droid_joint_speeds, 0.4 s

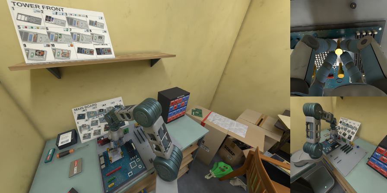R joints 40 -67 19 107 0 54 166, 518 62 85, 0 0 -100, -75 -66 0, 17, tips 0 -18 157, 17 0 158, 0 18 158, -18 0 157. Torso joints 590. Base. Camera 19 118 739, 76 -44 -48, -50 -87 0

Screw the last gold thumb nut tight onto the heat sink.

[0.00, 0.00, -0.01, 0.00, 0.00, 0.01, 0.00, 0.87, 0.000, 0.000, 0.000, 0.000, 0.000, 0.000, 0.000, 0.000, 0.000, -0.003, 0.000, -0.001, 0.000, 0.000, 0.000, 0.000]
